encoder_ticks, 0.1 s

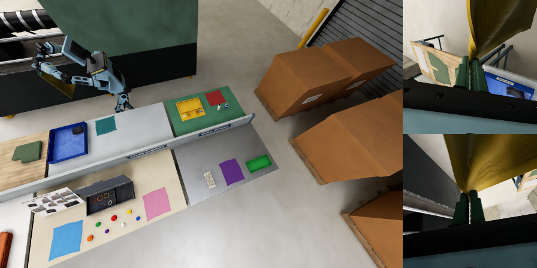R joints 121 23 -70 66 -110 94 -131, 633 -186 569, 62 1 -79, 14 98 11, 4. L joints 127 8 -80 56 -104 90 -58, 631 63 567, 61 -1 -79, -76 26 -59, 5. Torso joints 502. Base. Camera -671 2021 1829, -20 -40 -90, -94 35 6
3430,2313,1252,2801,797,3122,563,4,3496,2140,1135,2681,868,3068,1384,5,502,0,0,2048

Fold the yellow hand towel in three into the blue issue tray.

3430,2316,1253,2806,797,3124,564,6,3497,2141,1135,2685,868,3069,1388,6,502,53,0,2048
